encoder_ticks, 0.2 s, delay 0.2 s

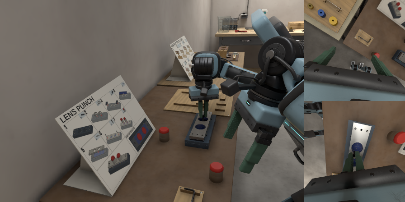R joints 139 45 -79 115 109 -105 -20, 439 -192 101, 0 0 -100, 100 7 0, 8. L joints 157 52 -75 111 107 -110 63, 449 255 246, 34 -1 -94, -1 -100 1, 110. Torso joints 286. Base. Camera 606 680 556, 5 -91 -40, -100 -2 -7
3631,2562,1151,3361,3290,858,1817,8,3834,2643,1198,3312,3267,799,2761,110,286,0,0,2048

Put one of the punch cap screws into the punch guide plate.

3626,2436,1112,3264,3258,901,1603,0,3832,2643,1197,3314,3267,801,2763,110,287,0,0,2048
